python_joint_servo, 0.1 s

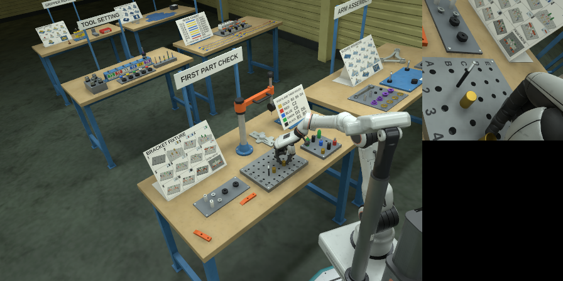R joints -2 16 103 29 57 -100, 621 150 51, 0 1 -100, 49 87 1, 5, tips 22 47 176, 22 84 178, 9 64 89, -14 61 80, -31 59 72. Torso joints 406. Base. Camera -630 732 1211, 81 -13 -57, -25 -96 -14
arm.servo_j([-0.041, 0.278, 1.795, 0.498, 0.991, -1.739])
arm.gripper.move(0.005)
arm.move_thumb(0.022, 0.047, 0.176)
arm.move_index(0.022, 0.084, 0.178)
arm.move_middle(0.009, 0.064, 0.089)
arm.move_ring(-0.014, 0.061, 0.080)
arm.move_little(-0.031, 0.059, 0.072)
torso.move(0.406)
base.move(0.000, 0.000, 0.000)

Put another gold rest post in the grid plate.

arm.gripper.move(0.010)
arm.move_thumb(0.021, 0.044, 0.176)
arm.move_index(0.022, 0.088, 0.178)
arm.move_ring(-0.014, 0.060, 0.080)
arm.move_little(-0.030, 0.059, 0.073)
